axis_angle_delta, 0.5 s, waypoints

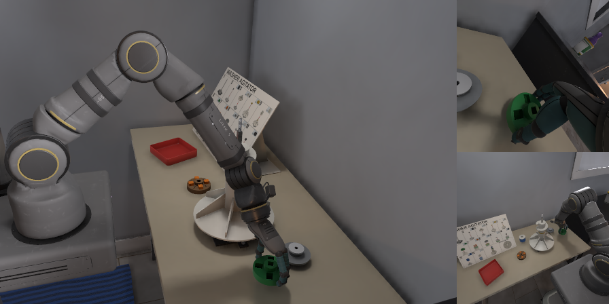R 493 -151 61, 0 0 -100, 26 -96 0, 69, tips 12 -1 105, 18 80 106, 3 81 105. Base. Camera 193 -678 657, 30 83 -47, 95 -31 5

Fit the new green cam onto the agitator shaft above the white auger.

position: -0.2 8.7 19.6; rotation: -0.02 0.01 1.00 14.8; gripper: 5.5; thumb: 0.0 1.6 0.1; index: 0.0 -1.1 0.1; middle: 0.0 -0.6 0.0
base: 0.0 0.0 0.0
